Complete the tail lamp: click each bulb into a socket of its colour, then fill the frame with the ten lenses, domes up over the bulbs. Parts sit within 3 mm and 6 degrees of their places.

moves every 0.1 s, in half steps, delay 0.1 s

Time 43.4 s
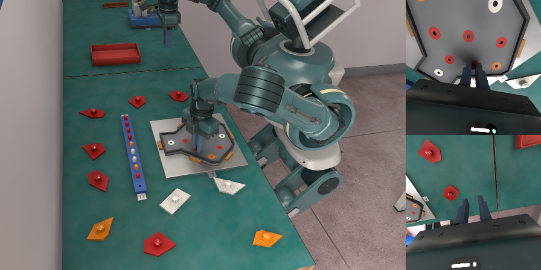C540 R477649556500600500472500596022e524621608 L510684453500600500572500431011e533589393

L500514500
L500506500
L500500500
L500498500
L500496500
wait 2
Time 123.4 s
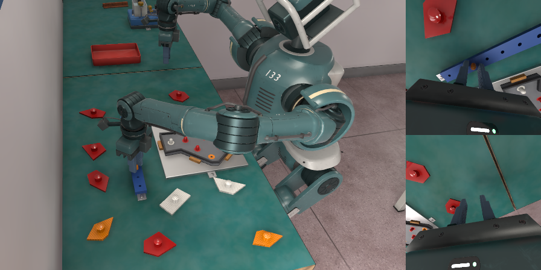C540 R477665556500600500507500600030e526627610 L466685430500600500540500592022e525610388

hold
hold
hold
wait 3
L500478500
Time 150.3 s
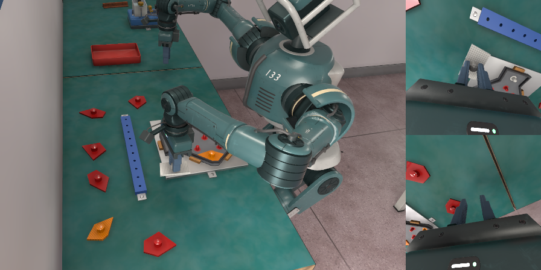C540 R477665556500600500507500600030e526627610 L494672424500600499475501597018e543609369

L489500571502576499500
L491500570502576499500
L491500570500574500500
L492500572500576500500e456500547
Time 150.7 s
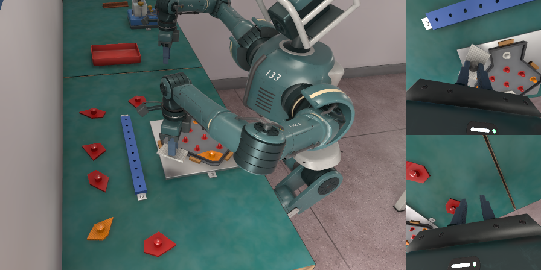C540 R477665556500600500507500600030e526627610 L492672440500600500531500595018e533610377

L490502573500576500500e459500548
L491504570500574500500e461506548
L493510563500568500500e464512544
L494514552502560499500e472512537
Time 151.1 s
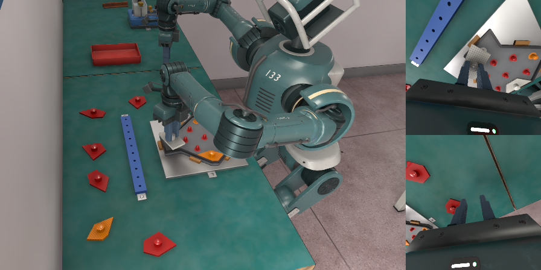C540 R477665556500600500507500600030e526627610 L490673455500600499576500565018e524611388

L495516532502542499500
L497514514500526500500
L499510503
L500504500
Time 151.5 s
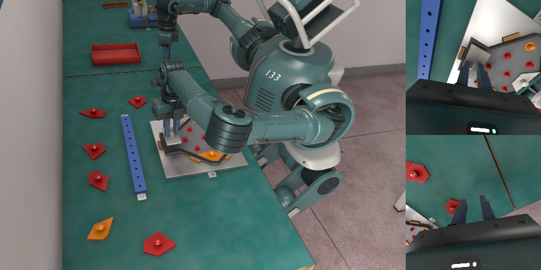C540 R477665556500600500507500600030e526627610 L489676459500600500588500547018e522613392

hold
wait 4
L500508500502500499500
L500518500
L500522500
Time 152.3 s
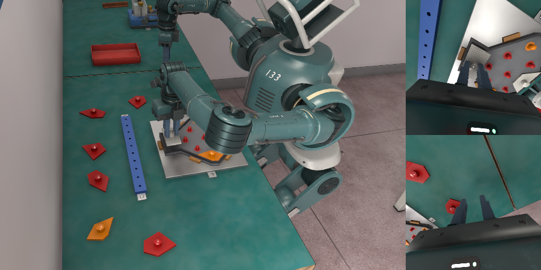C540 R477665556500600500507500600030e526627610 L489677459501600501588499547018e522614391

L500516500
L500512500
L500510500
L501508502
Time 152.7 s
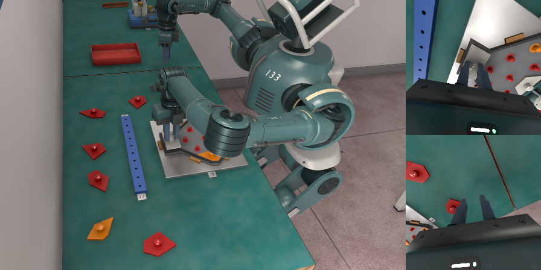C540 R477665556500600500507500600030e526627610 L489681459501600501588499547018e521616391

hold
L500500500
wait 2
L500500500
L497502499
L497504499
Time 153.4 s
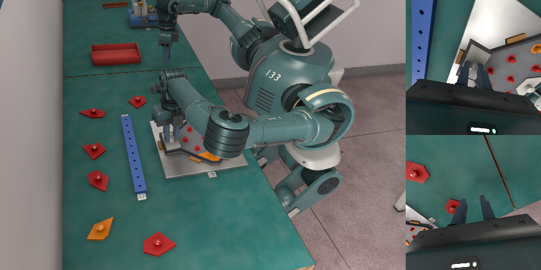C540 R477665556500600500507500600030e526627610 L489681459501600501588499547018e521616391

L500506500500500500510
hold
hold
hold
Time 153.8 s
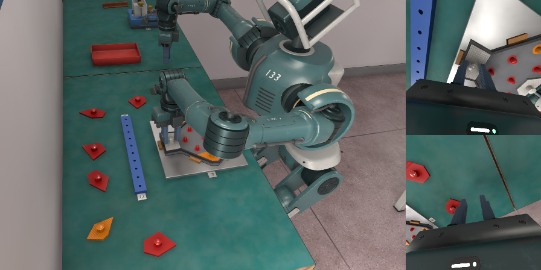C540 R477665556500600500507500600030e526627610 L489682459501600501588499547028e521616391

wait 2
L500478500
L494456496
L472452477505494502500
L446462455509490505500
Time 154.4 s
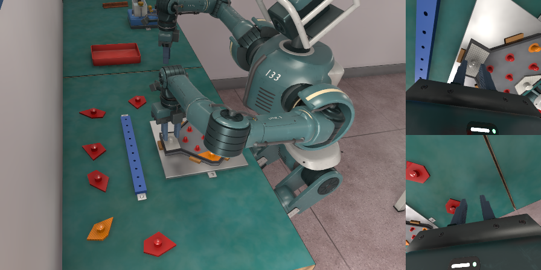C540 R477665556500600500507500600030e526627610 L488676458500600501588499547028e522614390

L429476440511486506500
L422490434512486508500
L420498433512486508500
L417500432512486508500
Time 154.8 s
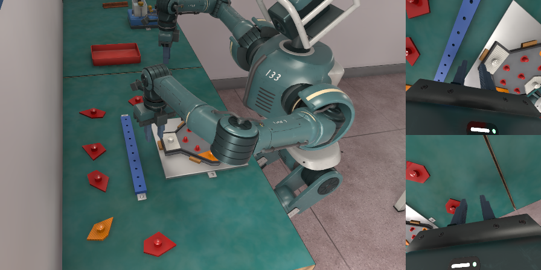C540 R477665556500600500507500600030e526627610 L473672445495599509583499556028e526616384

L418500433511486511500
L417500432511486511500
L420502433510486509500
L421506435511484511500
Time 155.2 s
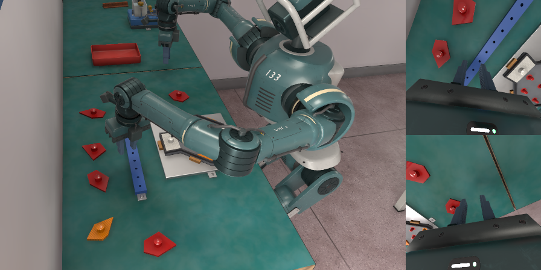C540 R477665556500600500507500600030e526627610 L457672433488598516578499563028e526620382

L431520445509486512500
L449534458507490508500
L470536478505492507500
L486528492
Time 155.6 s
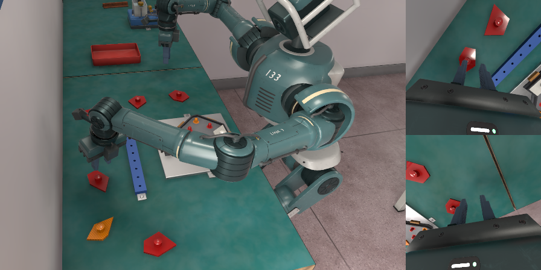C540 R477665556500600500507500600030e526627610 L441677420479595522570499571028e524626384

L497514499501498502500
hold
hold
hold
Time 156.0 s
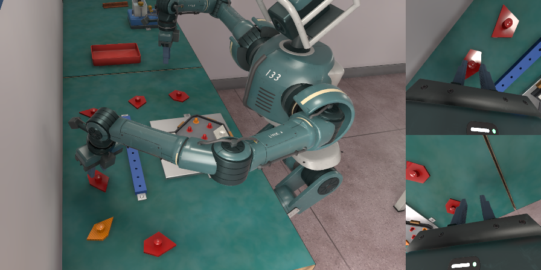C540 R477665556500600500507500600030e526627610 L441680419478595522569500572028e524627383

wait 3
L499518498
L501534497
L501534497
L499522498
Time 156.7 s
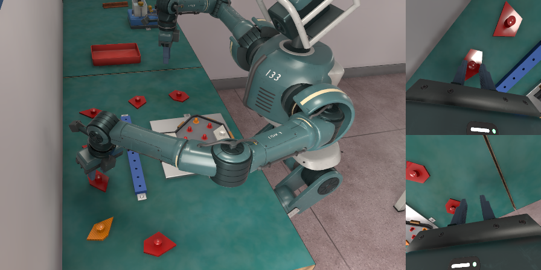C540 R477665556500600500507500600030e526627610 L441684419478595522569500572028e524630383

L500512500
hold
hold
L500498500500500500472
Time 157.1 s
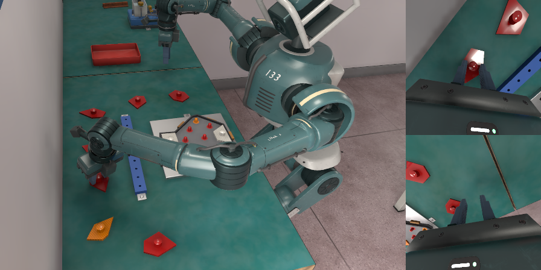C540 R477665556500600500507500600030e526627610 L441687419478595522569500572028e524631383

hold
hold
hold
hold
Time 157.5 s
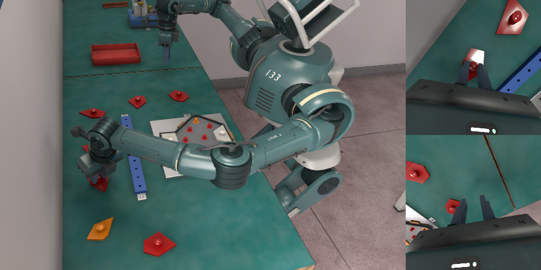C540 R477665556500600500507500600030e526627610 L441687419478595522569500572018e524630383

hold
L500480500
L503456501500504500500e504474499
L517438510500524500500e507466495
L536438520500546500500
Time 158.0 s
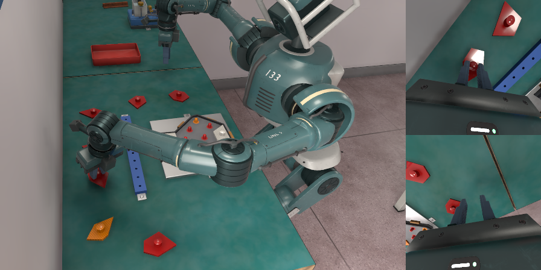C540 R477665556500600500507500600030e526627610 L442679420479595523574500567018e525626383

L558454533500562500500
L578476540499568498500
L587492545499570498500
L589496547499570498500
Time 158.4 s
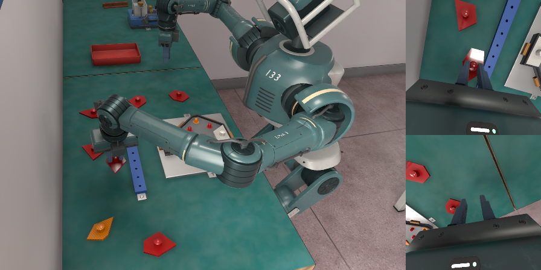C540 R477665556500600500507500600030e526627610 L457672428492595530597501524018e529624378

L589500545501570497500
L590502544501572497500
L590502544499572498500
L589502545499570498500
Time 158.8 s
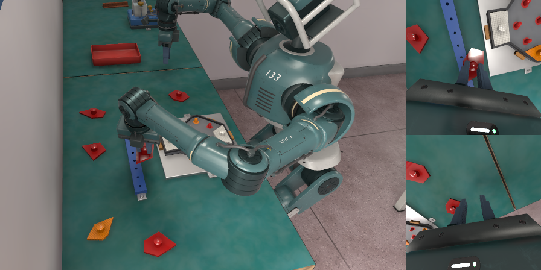C540 R477665556500600500507500600030e526627610 L477672437508595529596500472018e531626375

L588502543499568498500e497500503
L588502543499570498500e494498507
L588500543499570498500e491496510
L585502542501570497500
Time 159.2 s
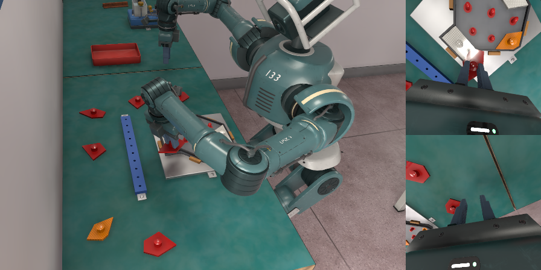C540 R477665556500600500507500600030e526627610 L494672445521595522574500432018e531626376

L576506535500562500500
L564510531500554500500
L540514519499538498500
L521516509499522498500
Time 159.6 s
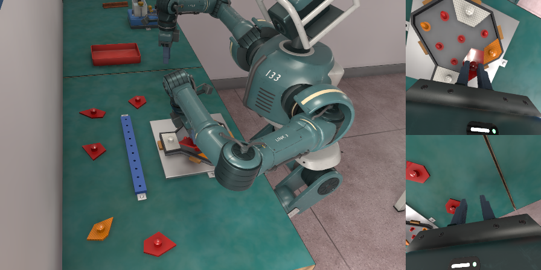C540 R477665556500600500507500600030e526627610 L509674453529595510535499406018e527627380

L507512502500510500500
hold
L500500500
hold
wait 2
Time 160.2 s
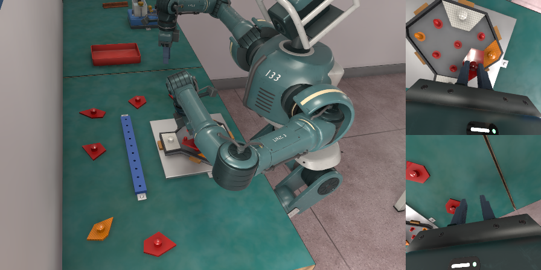C540 R477665556500600500507500600030e526627610 L510675453529595509531499405018e527627380

hold
L500508500502500499500
L501518502
L501520502
L499516503
L500514500
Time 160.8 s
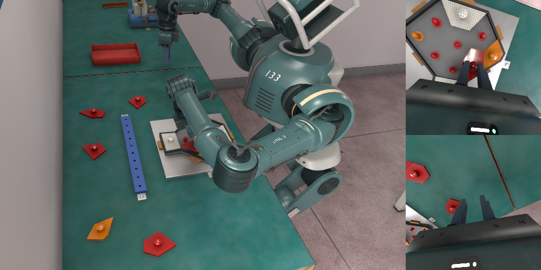C540 R477665556500600500507500600030e526627610 L510679453529595510531500405018e527630380

L500510500
L500506500
hold
hold
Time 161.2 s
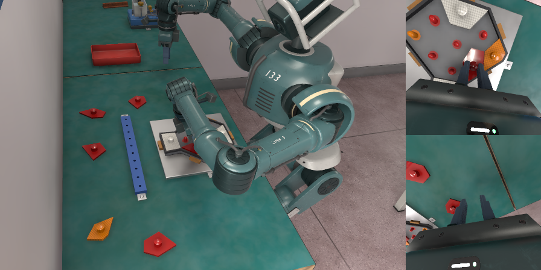C540 R477665556500600500507500600030e526627610 L510680453529595510531500405018e527630380

hold
L499502498
L499504498
L499504498
L499504498500500500510
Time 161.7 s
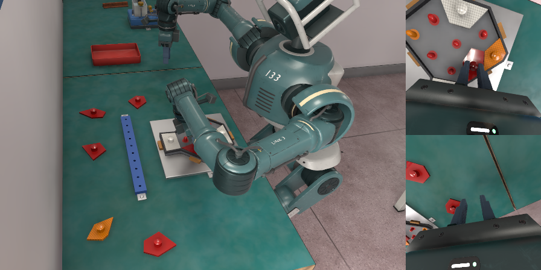C540 R477665556500600500507500600030e526627610 L510681453529595510531500405018e527631380

hold
hold
hold
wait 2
L500476500
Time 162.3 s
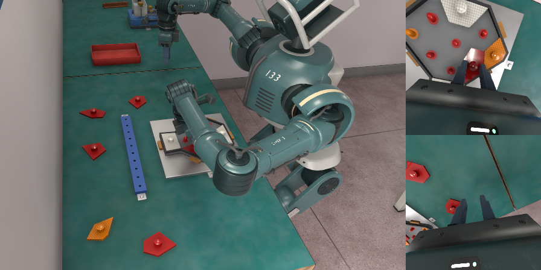C540 R477665556500600500507500600030e526627610 L510681453529595510531500405028e527631380

L496456495501498502500
L474454467498496505500e514468486
L449464436495492510500
L435480418494490513500
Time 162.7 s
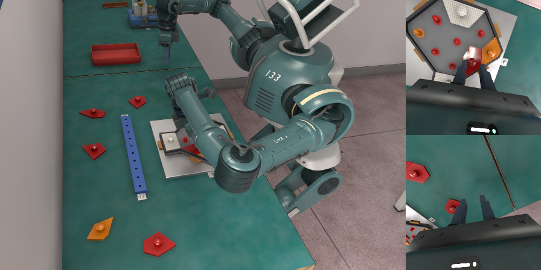C540 R477665556500600500507500600030e526627610 L506673448526596509533500406028e530625377

L431494411495490515500
L427500408493490516500
L428500410492490514500
L427500408492490514500
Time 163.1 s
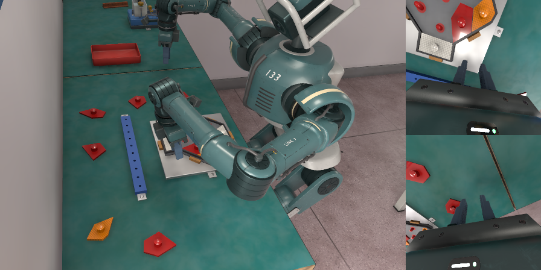C540 R477665556500600500507500600030e526627610 L491672429515599507540500409028e535625371

L427502408493490516500
L427502406491488516500e512492491
L427500408491488514500
L428498410491490514500
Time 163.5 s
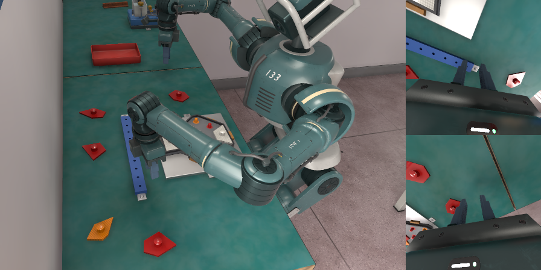C540 R477665556500600500507500600030e526627610 L475672409504600503548500412028e537624369

L428502410491490514500
L428502410491490514500
L429506412491490514500
L438522425492490514500
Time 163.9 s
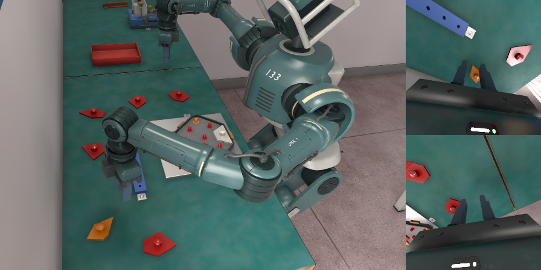C540 R477665556500600500507500600030e526627610 L460672389494600496555500416028e535624372

L451536442492492512500
L472538466493494509500
L487528490
L496516501
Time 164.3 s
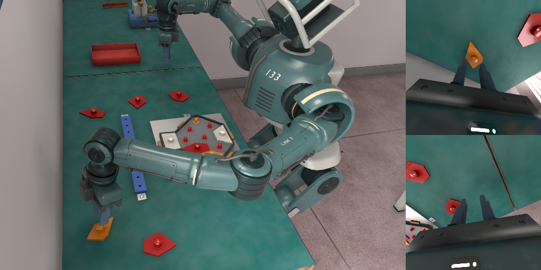C540 R477665556500600500507500600030e526627610 L451679379488599491559500419028e533628373

hold
hold
hold
L500500500
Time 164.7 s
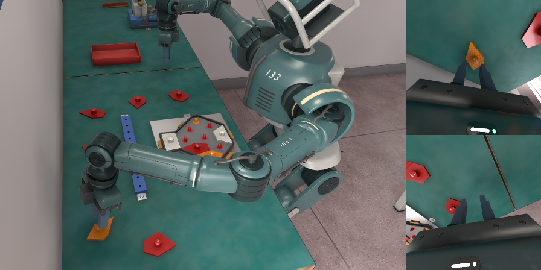C540 R477665556500600500507500600030e526627610 L451680379487599491559500419028e533628373

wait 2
L499518498
L500536496
L501536497
L502522499
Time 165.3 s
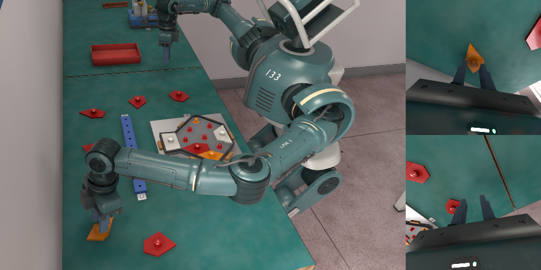C540 R477665556500600500507500600030e526627610 L451686378488599491559500419028e533630373

L500510500
hold
hold
L500498500500500500472
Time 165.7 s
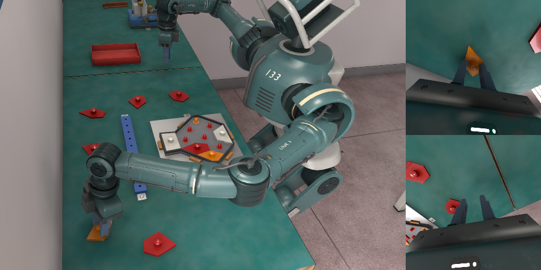C540 R477665556500600500507500600030e526627610 L451687378487599491559500419028e533631373

hold
L500500500
hold
hold
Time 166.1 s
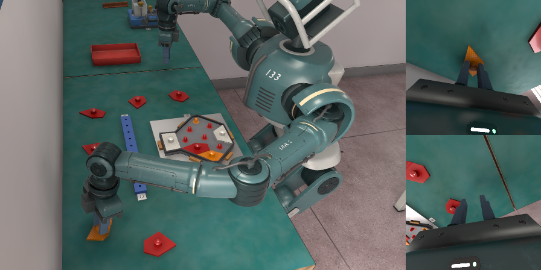C540 R477665556500600500507500600030e526627610 L451687378487599491559500419018e533631373

hold
L500478500
L501454504500496500500
L510434520500476500500
L522434541500454500500
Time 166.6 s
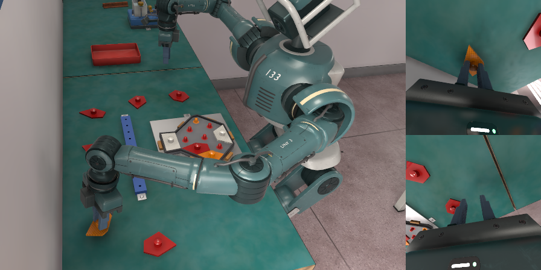C540 R477665556500600500507500600030e526627610 L452679380488599490565500424018e533627373

L535452568498442501500
L546478585500438500500
L552494594500434500500
L551498596500434500500e490488513
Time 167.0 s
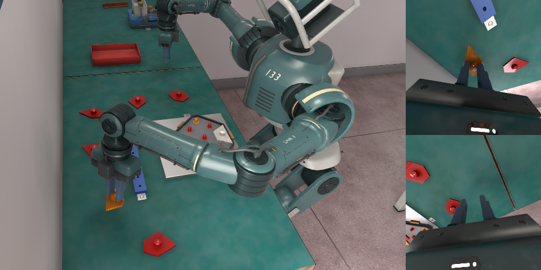C540 R477665556500600500507500600030e526627610 L460672394492599486589500454018e534624373

L551500598500434500500
L551500598502432499500
L551500596502432499500
L551502598500434500500
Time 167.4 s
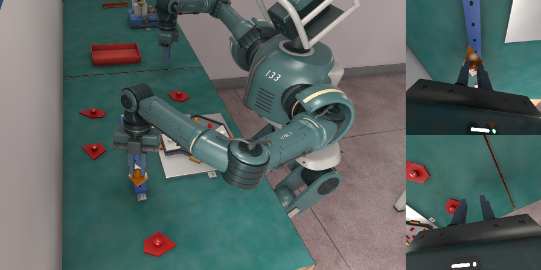C540 R477665556500600500507500600030e526627610 L473672417501599484600500508018e529622378

L550502601500434500500
L550500601500434500500e474482538
L551500598501434502500e479468538
L551500598501432502500e477474541
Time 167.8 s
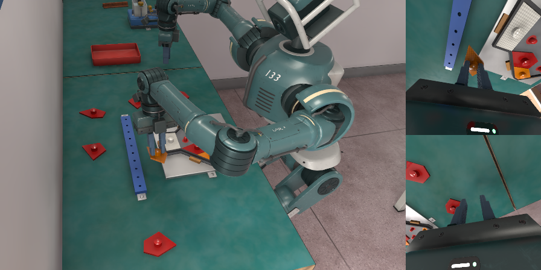C540 R477665556500600500507500600030e526627610 L484672439508599486585500553018e524618386

L550500599502432499500
L550500601502434499500
L550500599501434502500
L550500599501434502500
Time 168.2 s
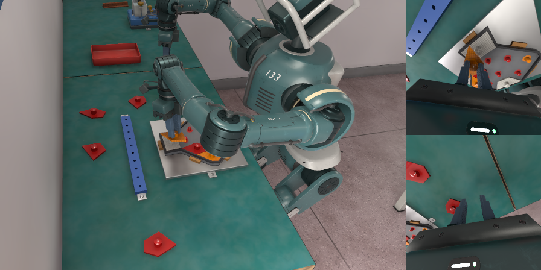C540 R477665556500600500507500600030e526627610 L495672460514599492549500587018e519616396

L548500599502434499500
L548502599502434499500
L544506590500440500500
L536510574500450500500
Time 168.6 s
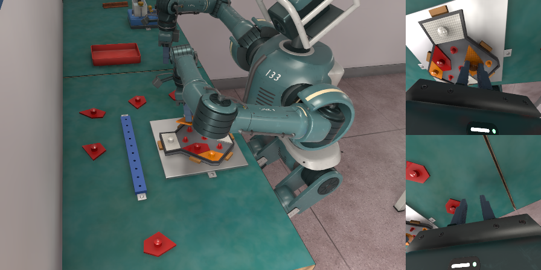C540 R477665556500600500507500600030e526627610 L505672481516599499505500600018e514614408

L523516549502464499500
L512516525503476501500
L504510509
L501504502
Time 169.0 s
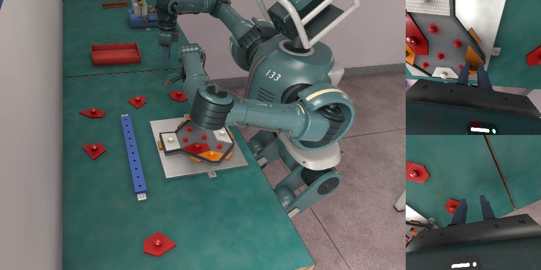C540 R477665556500600500507500600030e526627610 L509675488516599503485499599018e513614412

hold
hold
hold
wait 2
L500510500499500498500
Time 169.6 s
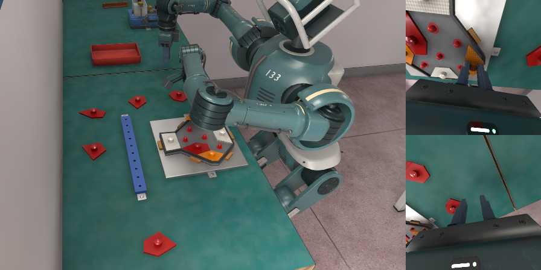C540 R477665556500600500507500600030e526627610 L509675488516599503485499599018e513615412

L500520500501500497500
L500522500
L499516498
L501512497
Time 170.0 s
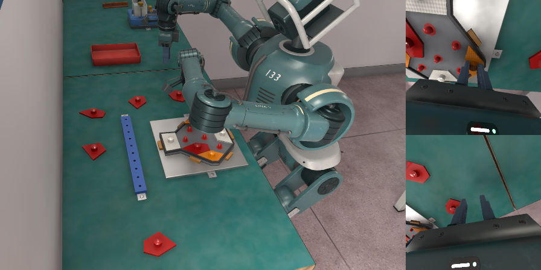C540 R477665556500600500507500600030e526627610 L509679488517598504485499599018e513617412

L502510499
L500506500
hold
hold
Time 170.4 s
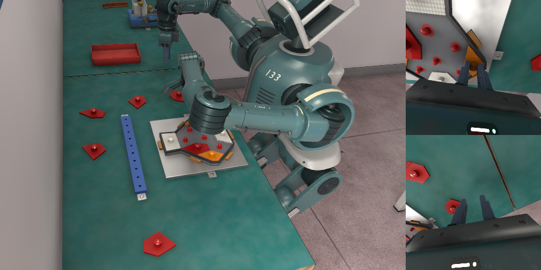C540 R477665556500600500507500600030e526627610 L509681488517598504485499599018e513618412

hold
L501502502
L499504503
L499504503
L498504501500500500510
hold
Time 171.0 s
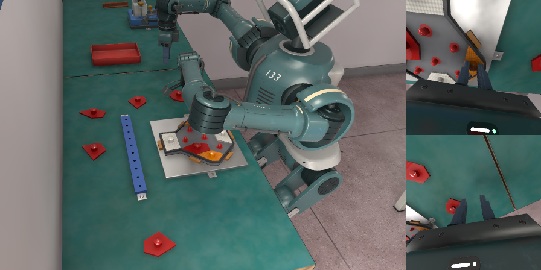C540 R477665556500600500507500600030e526627610 L509681488517598504485499599018e513618412

L500502500
hold
hold
hold
L500478500
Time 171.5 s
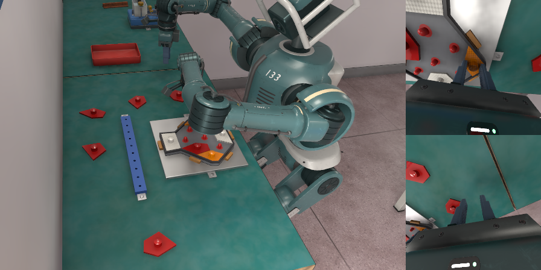C540 R477665556500600500507500600030e526627610 L509682488517598504485499599028e513618412

L500458494
L494454464
L487464428499500503500
L484480405500500504500
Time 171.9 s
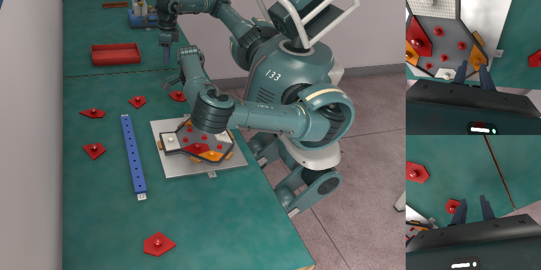C540 R477665556500600500507500600030e526627610 L508674483517599504485499599028e514615409

L483492397500502504500
L482498395499502503500
L481500398497502503500
L482502395497500503500
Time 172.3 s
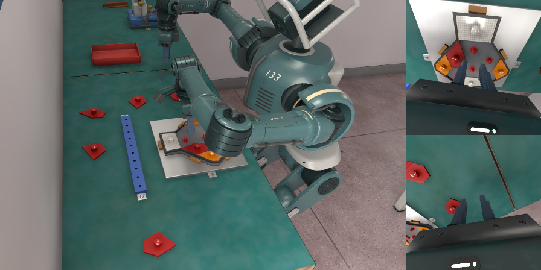C540 R477665556500600500507500600030e526627610 L503672458513599503486499599028e524614387

L483500397499500503500e553504432
L482500395500500504500e557502437
L481500398498502505500
L483500397
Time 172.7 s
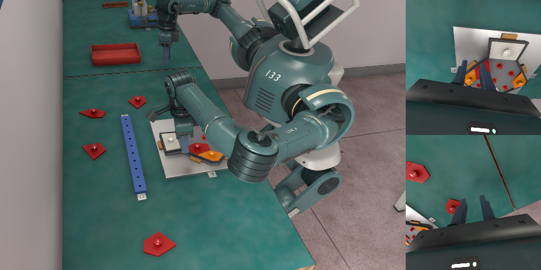C540 R477665556500600500507500600030e526627610 L499672436510599502487499599028e536616372

L482500395499500503500
L481500396500500504500
L481500396498502505500
L483500397498502505500
